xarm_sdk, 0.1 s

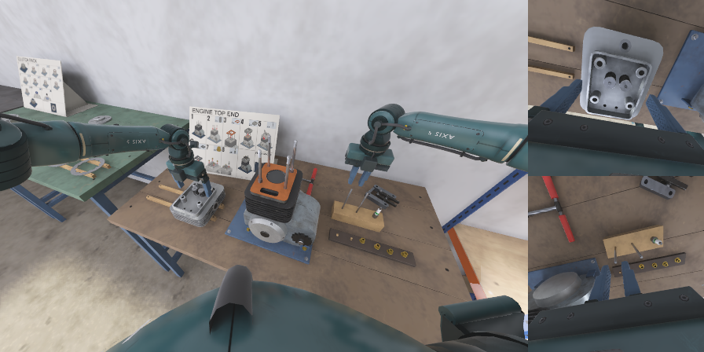R 475 -356 185, 0 -1 -100, -45 -89 1, 20. L 570 181 120, 0 0 -100, -47 -88 0, 110. Base. Head -7 43. Camera 112 -11 582, 73 -9 -68, -13 -99 0
right.set_servo_cartesian([475.5, -356.4, 184.8, 179.3, -0.2, -26.9])
right.set_gripper_position(158)
left.set_servo_cartesian([569.7, 181.1, 120.1, -179.8, 0.1, -28.2])
left.set_gripper_position(847)
base.move(0.0, 0.0, 0.0)
head.move(-7.3, 42.9)

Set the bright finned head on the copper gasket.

left.set_servo_cartesian([568.8, 182.2, 114.1, -179.8, 0.1, -27.7])
base.move(0.0, 0.3, 0.0)
head.move(-7.1, 42.9)
